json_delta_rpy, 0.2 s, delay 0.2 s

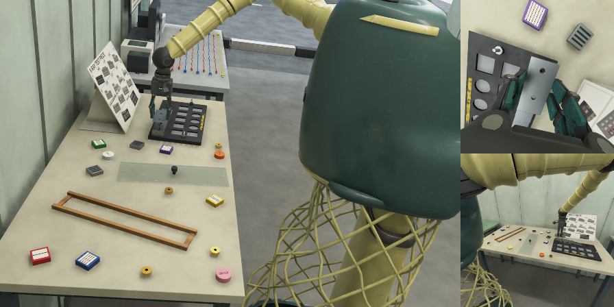R 748 -374 103, 0 0 -100, 98 22 0, 50. Base. Camera 233 1157 835, 11 -87 -48, -97 -20 13

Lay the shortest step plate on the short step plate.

{"arm": {"position": {"x": 0.3, "y": -0.1, "z": -2.8}, "rotation": {"roll": 0.1, "pitch": 0.0, "yaw": -0.3}, "grip": 0.34}}
